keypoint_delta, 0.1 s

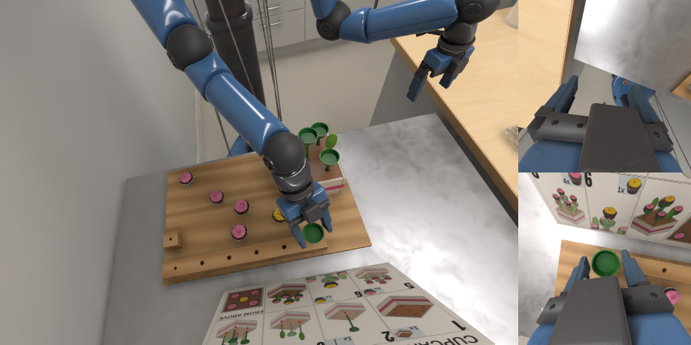R 41 573 166, 23 88 -41, -87 0 -49, 60. L 398 550 552, 0 100 0, -94 0 -35, 94. Base. Camera 697, -13 86 50, 99 15 0

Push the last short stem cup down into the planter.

R499500501488501492514501506 L500500500 B500500500
